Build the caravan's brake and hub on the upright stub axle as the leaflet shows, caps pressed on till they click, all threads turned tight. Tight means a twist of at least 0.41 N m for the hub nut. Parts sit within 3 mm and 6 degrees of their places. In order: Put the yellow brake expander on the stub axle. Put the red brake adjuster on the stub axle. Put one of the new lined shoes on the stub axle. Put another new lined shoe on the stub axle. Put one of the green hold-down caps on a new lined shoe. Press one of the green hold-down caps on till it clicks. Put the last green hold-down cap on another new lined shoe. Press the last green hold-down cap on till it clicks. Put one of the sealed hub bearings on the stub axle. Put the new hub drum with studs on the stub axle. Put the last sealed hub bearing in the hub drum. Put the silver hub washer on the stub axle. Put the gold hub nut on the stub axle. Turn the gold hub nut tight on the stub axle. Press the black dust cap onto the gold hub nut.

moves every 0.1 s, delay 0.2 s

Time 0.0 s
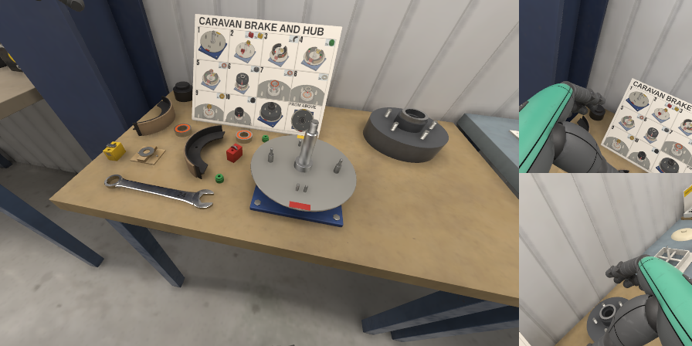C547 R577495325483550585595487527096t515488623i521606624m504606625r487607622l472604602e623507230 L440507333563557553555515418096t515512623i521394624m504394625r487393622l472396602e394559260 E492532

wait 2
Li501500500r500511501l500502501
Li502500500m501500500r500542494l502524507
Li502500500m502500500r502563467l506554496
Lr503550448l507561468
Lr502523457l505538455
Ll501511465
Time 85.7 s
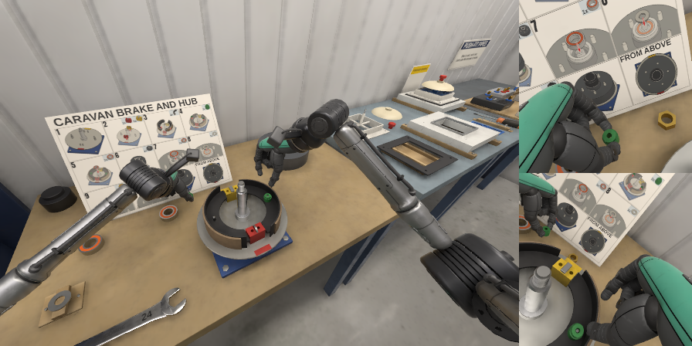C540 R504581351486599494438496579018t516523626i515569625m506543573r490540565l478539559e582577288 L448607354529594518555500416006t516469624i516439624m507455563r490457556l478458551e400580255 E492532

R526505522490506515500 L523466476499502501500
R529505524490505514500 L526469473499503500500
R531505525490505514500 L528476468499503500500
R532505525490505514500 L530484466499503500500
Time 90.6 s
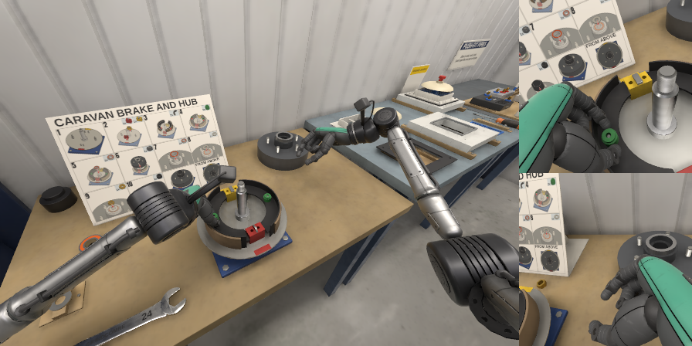C540 R533582376436571470457499590017t515525624i515569625m506543574r490540566l479539560e583575289 L472596326532593516548499412012t515472624i516435625m507455563r490457556l478458551e402583254 E492532

Lm500500506r500503504l501502505
Li499499501m500500505r500502504l500501504
Lm500500502l501501503
L500498500500501500500m500500501l500500502
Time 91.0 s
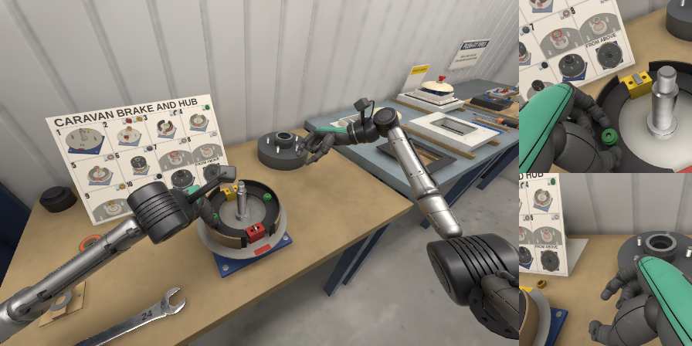C540 R533582376436571470457499590017t515525624i515569625m506543574r490540566l479539560e583575289 L472596326532593516548499412015t515474624i516432625m507457571r490460561l478460556e402583254 E492532

L500490500500508500500t500501501r500499501
L499483502500515500500m499500501r500499502
L497487511500518500500
L495497519500518500500m500500501r500500501
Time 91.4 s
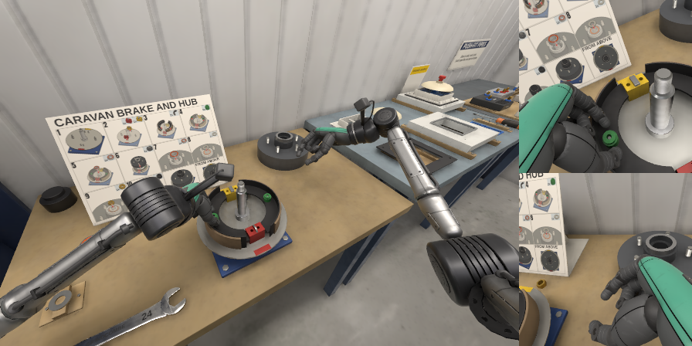C540 R533582376436571470457499590017t515525624i515569625m506543574r490540566l479539560e583575289 L472593327533593513538499408016t515475624i515431626m507457573r490460565l478461559e400581254 E492532

L495503515500511500500m500499501l501500501
L498506506
L500508500
L500510499t499500500
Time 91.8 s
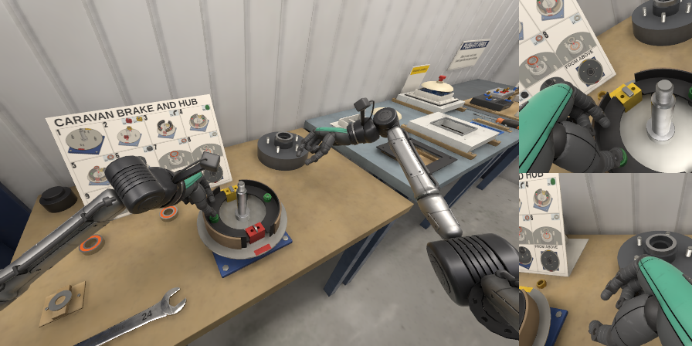C540 R533582376436571470457499590017t515525624i515569625m506543574r490540566l479539560e583575289 L471592332535594507522499402016t516475625i515431626m506457574r490460566l479461559e398579254 E492532

L500512499500500500500
L500515500t497502500
hold
Lt495503501
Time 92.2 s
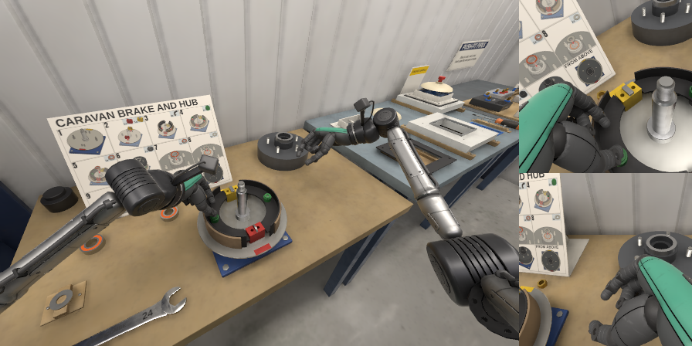C540 R533582376436571470457499590017t515525624i515569625m506543574r490540566l479539560e583576290 L471593332536593507522499402015t518473624i515431626m506456574r490460566l479461560e397579254 E492532

Lt494503501
hold
L502515501t493503501
L502516501t492504501
L501519500t492504501
L501521500t492504501
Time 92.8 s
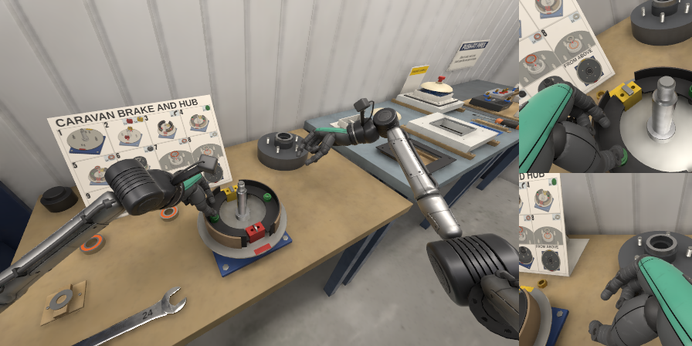C540 R533582376436571470457499590017t515525624i515569625m506543574r490540566l479539560e583576290 L471593333536593507521499402015t518474624i515431626m506456574r490460566l479461560e397579254 E492532

L501523501t491504501
L501524501t490505502
hold
Lt489506502
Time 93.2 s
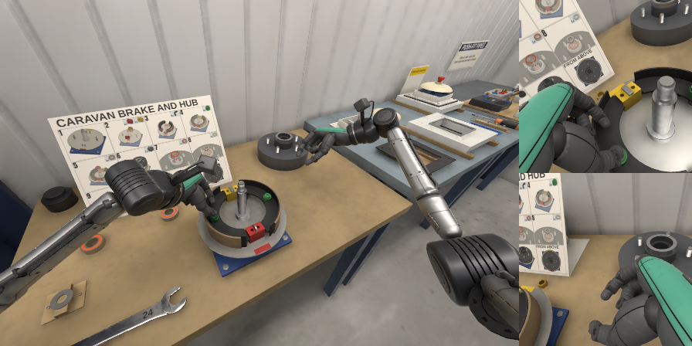C540 R533582376436571470457499590017t515525624i515569625m506543574r490540566l479539560e583576290 L470594333537593507521499402015t518473624i515431626m506456574r490460566l479461560e397580254 E492532

Lt488506501
L501522501t488507501
L499512500t487507500
L497500499500500501500
L494488499501500500500t486508500
L492477497502500500500t488508500e492489501
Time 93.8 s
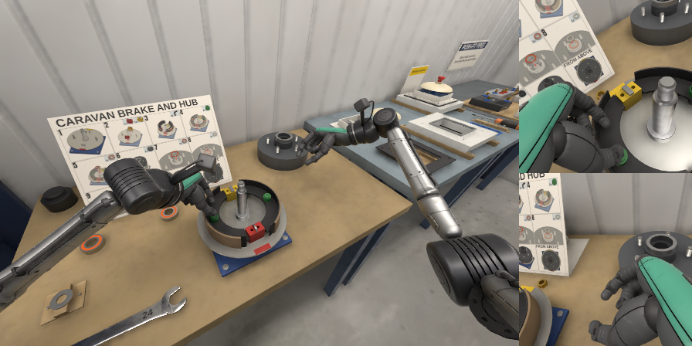C540 R533582376436571470457499590017t515525624i515569625m506543574r490540566l479539560e583576290 L470593332536593506521498402014t518473625i515431626m506456574r490460566l479461560e397579254 E492532

L491471495t496503500
L492475496t507497500
L495486499t509495500
Lt507496499
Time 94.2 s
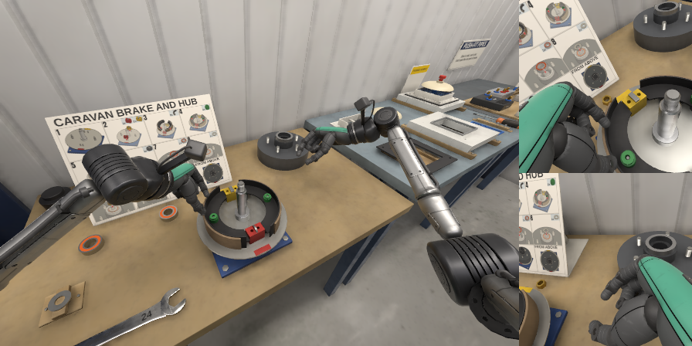C540 R533582376436571470457499590017t515525624i515569625m506543574r490540566l479539560e583575289 L467584331537593507521499402021t506480625i515431626m506456574r490460566l479461560e394575254 E492532

hold
hold
L504505500499500506500t501500500
L508511502498499512500
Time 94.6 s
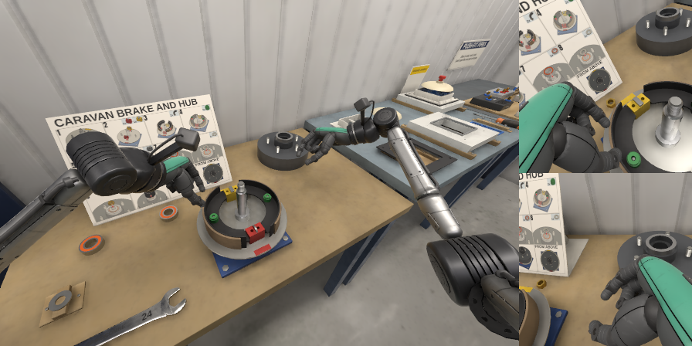C540 R533582376436571470457499590017t515525624i515569625m506543574r490540566l479539560e583575289 L466582331537593507521499402017t514475624i515431626m506456574r490460566l479461560e394575254 E492532

L511515503497499515500
L511516503497499516500
L510513502497500514500
L508510501498500511500
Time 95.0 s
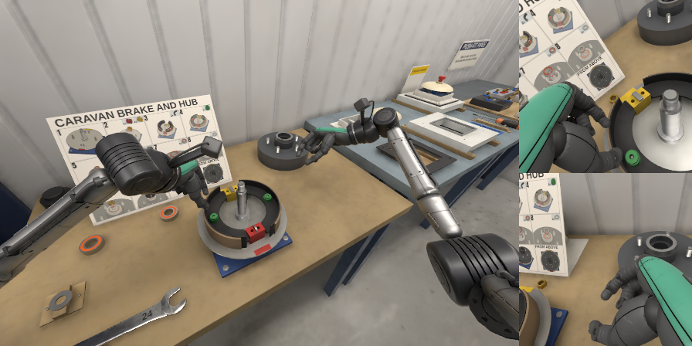C540 R533582376436571470457499590017t515525624i515569625m506543574r490540566l479539560e583575289 L468586331523597505522500402017t515476624i515431626m506456574r490460566l479461560e398574260 E492532

L504506501499500507500
hold
hold
hold
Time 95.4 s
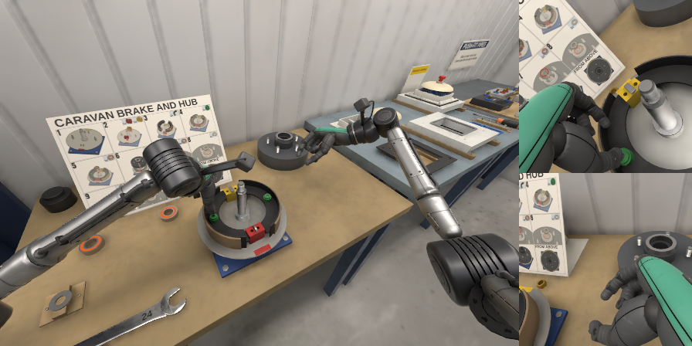C540 R533582376436571470457499590017t515525624i515569625m506543574r490540566l479539560e583575289 L471590332506600502522500402017t515476624i515431626m506456574r490460566l479461560e404573267 E492532

L500503500500499499500
L500506500
L500507500
L500507500
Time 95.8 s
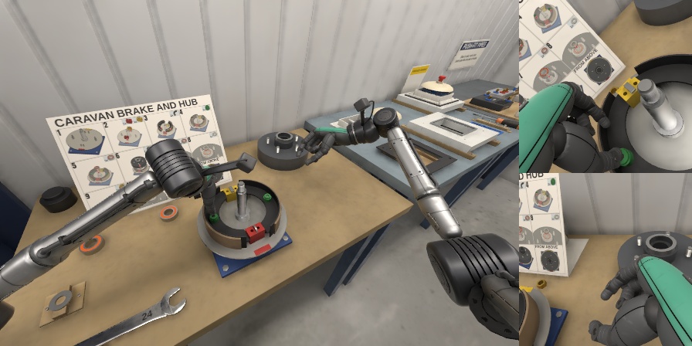C540 R533582376436571470457499590017t515525624i515569625m506543574r490540566l479539560e583575289 L471591332507600502523500403017t515476624i515431626m506456574r490460566l479461560e404574267 E492532

L500507500
L500509500
L500511500
L500513500
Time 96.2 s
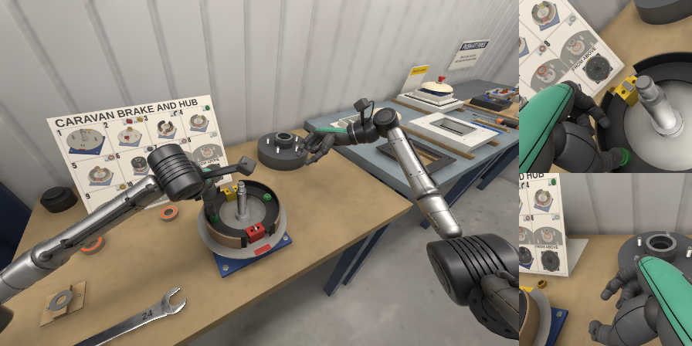C540 R533582376436571470457499590017t515525624i515569625m506543574r490540566l479539560e583575289 L471593333508600502523500403017t515475624i515431626m506456574r490460566l479461560e404574266 E492532

L500516500
L499518500
L499518501
Lt501501502
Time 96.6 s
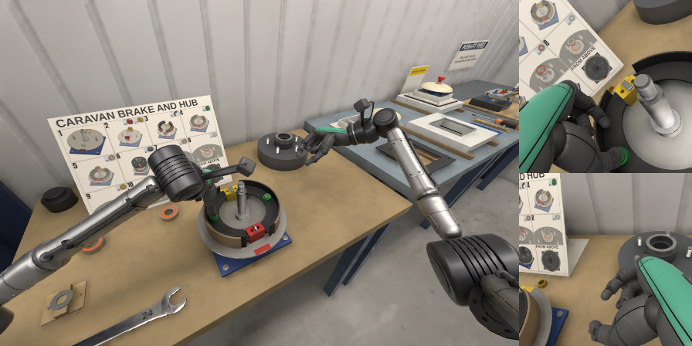C540 R533582376436571470457499590017t515525624i515569625m506543574r490540566l479539560e583576290 L471593333508600502523500403016t514475623i515431626m506456574r490460566l479461560e404575267 E492532

hold
L499518501
L499516501
L498506500t502502502
L498494500501500500500
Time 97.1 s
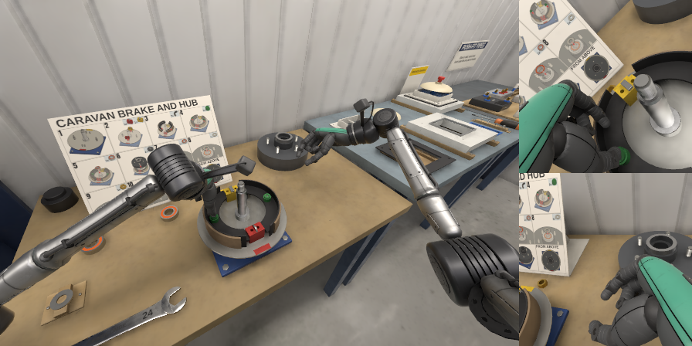C540 R533582376436571470457499590017t515525624i515569625m506543574r490540566l479539560e583576290 L471593333508600501523499403015t514474624i515431626m506456574r490460566l479461560e404575267 E492532

L498481500501500499500e497492505
L495473498502499498500t500502500i500499500e495489504
L480486491503495494500t499506499i500494500
L463505487505491490500t499511499i500488500
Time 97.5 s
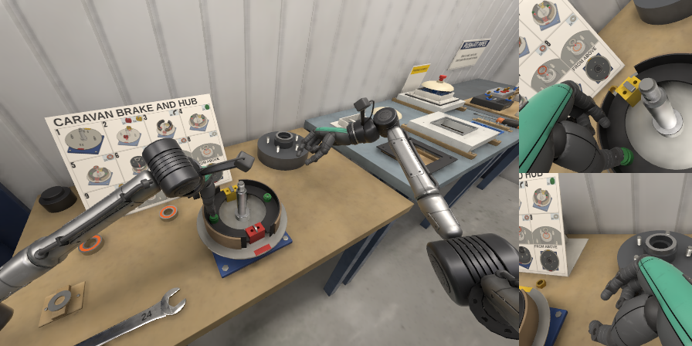C540 R533582376436571470457500590017t515525624i515569625m506543574r490540566l479539560e583575288 L471589332509600501523499403017t516476626i515431626m506456574r490460566l479461560e404573266 E492532

L452521489505489488500t499515499i500484500
L450527495506489487500t500517499i500483499
L452528506506490487500
L454526515505490488500t500507500i500494500
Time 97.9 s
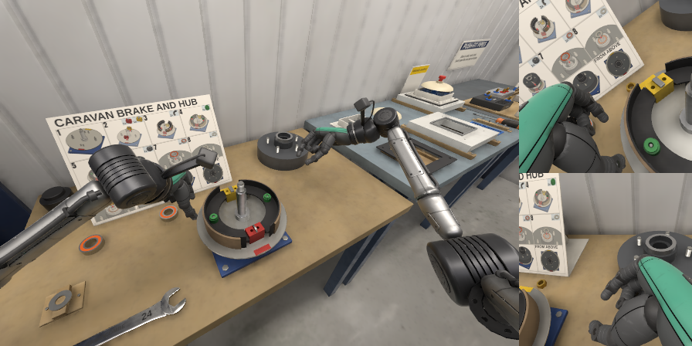C540 R533582376436571470457499590017t515525624i515569625m506543574r490540566l479539560e583575289 L458590328520598508533501406033t515486625i515420626m506456574r490460566l479461560e393574253 E492532

L455524524505490489500e486492473
L458523528505491490500
L464519526504492491500
L471515520503494493500
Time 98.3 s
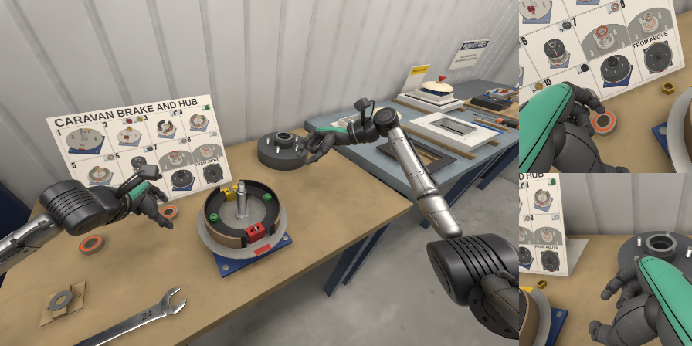C540 R533582376436571470457499590017t515525624i515569625m506543574r490540566l479539560e583575289 L439601334535591520547501412051t515498624i515408626m506456574r490460566l479461560e383572235 E492532

L484509511502496496500
hold
hold
hold
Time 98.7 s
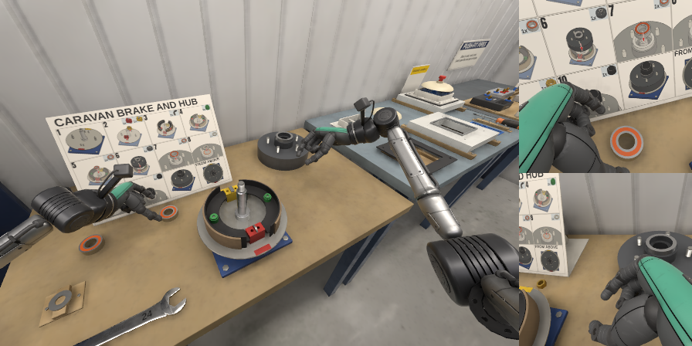C540 R533582376436571470457499590017t515525624i515569625m506543574r490540566l479539560e583575289 L427607343543586527555499416051t515498625i515408626m506456574r490460566l479461560e383572232 E492532

L500500500
hold
L502504501t500496500i500504500
L506513504500501501500
L509519506t500496500
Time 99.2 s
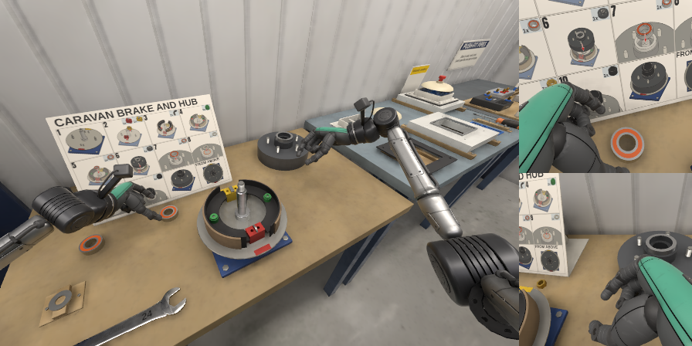C540 R533582376436571470457499590017t515525624i515569625m506543574r490540566l479539560e583575289 L427607343542586528555500417051t515498625i515408626m506456574r490460566l479461560e383572232 E492532

L509520507t500496500i500503500
L508518505t500496500i500504500
L507516504t500499500i500501500
L506512503t500493500i500507500m500500499r500500499l500500499
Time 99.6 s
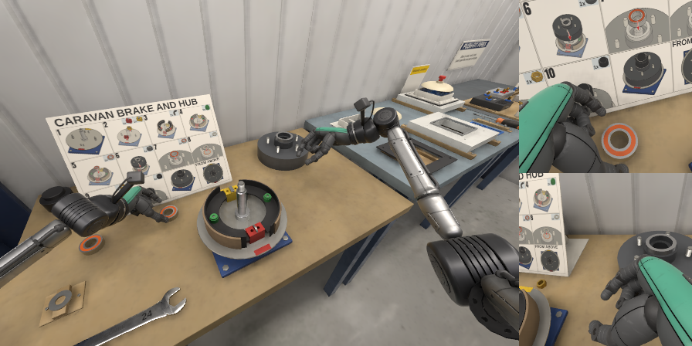C540 R533582376436571470457499590017t515525624i515569625m506543574r490540566l479539560e583575289 L430614345542587527554500416045t515494625i515412626m506456574r490460566l479461560e386576234 E492532

Lt500499500i500501500m500501500r500500501l500500499
Lt501491500i501509500m500500499r500500499l500500499
Lt500487499i501512499m500500497r500500497l500500497
Lt500481497i501518497m500500497
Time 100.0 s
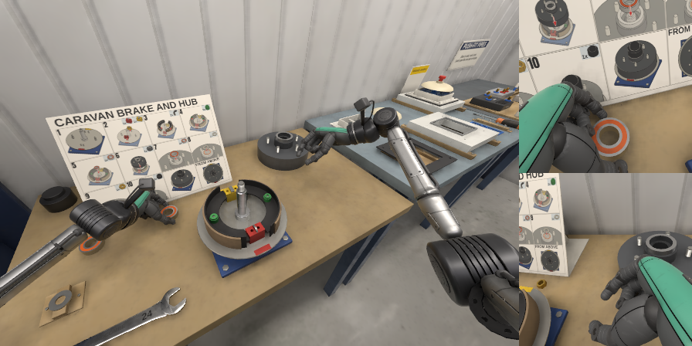C540 R533582376436571470457499590017t515525624i515569625m506543574r490540566l479539560e583575289 L432619347542587527554500416038t515490625i515418626m506456574r490460565l479461559e388579235 E492532

Lt500482497i501517497m500500497r500500497l501500497
Lt501479496i502520496m500500497r500500497l501499498
Lm500500497l501499498
Lm500500497r500500497l500500498
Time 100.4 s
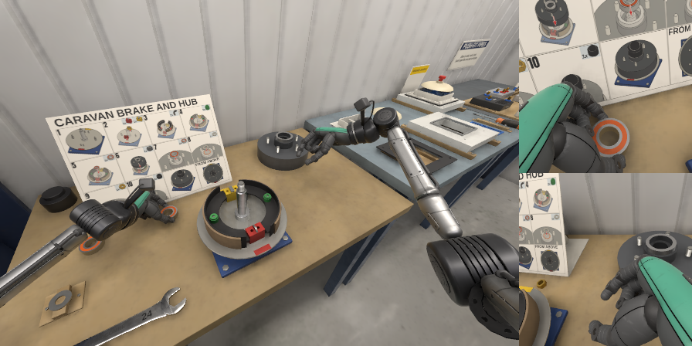C540 R533582376436571470457499590017t515525624i515569625m506543574r490540566l479539560e583575289 L432619346542587527554500416028t516483624i515424625m506456569r490460561l479460555e388579235 E492532

Lt500479496m500500497l500500498
Lm500500497r500499497l500500498
hold
L500498500m500499498l500499499
L501486500m500499498r499499499l500499499
L504472500
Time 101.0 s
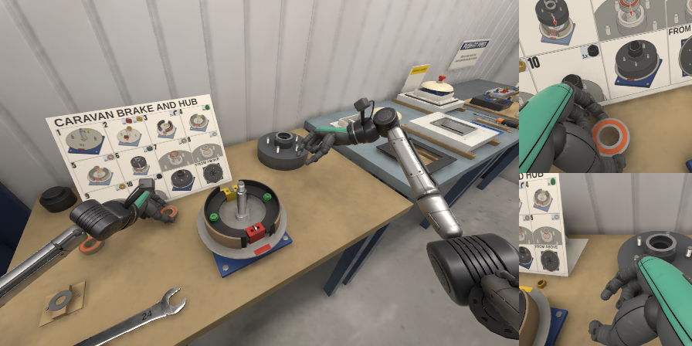C540 R533582376436571470457499590017t515525624i515569625m506543574r490540566l479539560e583575289 L432619346542587527554500416028t516483624i515424625m506456565r491459557l479460552e388579235 E492532

L514462499500502501500e497491510
L525460497500503500500t503479496r500499499l500499499e500493515
L533461497500504500500
L536462497499504500500
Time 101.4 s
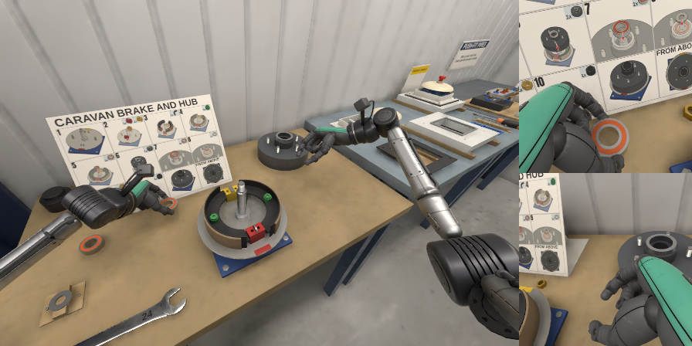C540 R533582376436571470457499590017t515525624i515569625m506543574r490540566l479539560e583575289 L436607346542587527553500415028t514483624i515424625m506455563r490458557l478459551e387577237 E492532

L537462498500504500500
L537463498500504500500
L537463497500504500500
L537462497500504500500
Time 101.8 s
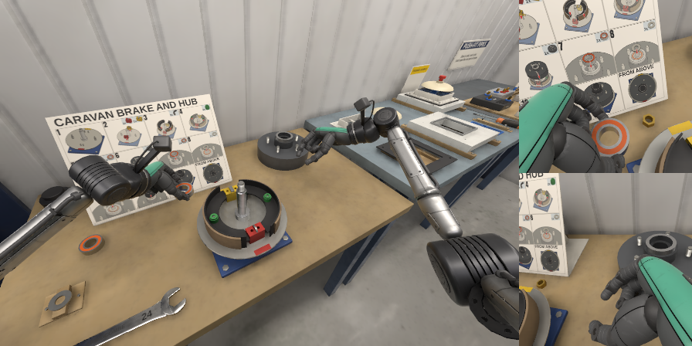C540 R533582376436571470457499590017t515525624i515569625m506543574r490540566l479539560e583575289 L451591345543587524549500413028t515483624i515424625m506455563r490458556l478458551e391577247 E492532

L537463497500504500500
L537464496500505499500e520489531
L539466493500506499500e520488529
L540471489500508500500e521489526
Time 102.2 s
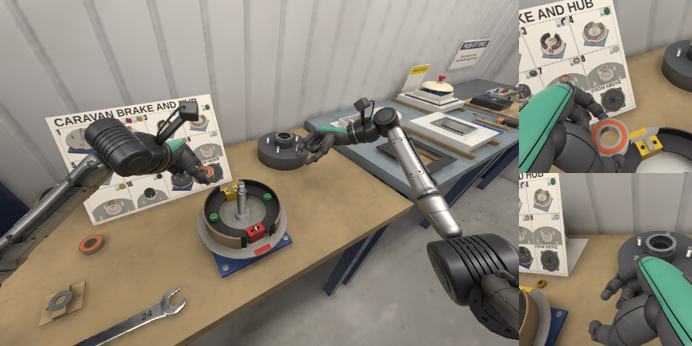C540 R533582376436571470457499590017t515525624i515569625m506543574r490540566l479539560e583575289 L467575344545587522543500410028t515483624i515424625m506455563r490458556l478458551e399575260 E492532

L538482483499512500500
L534494480499513500500
L522508485500510499500
L510516492500505499500
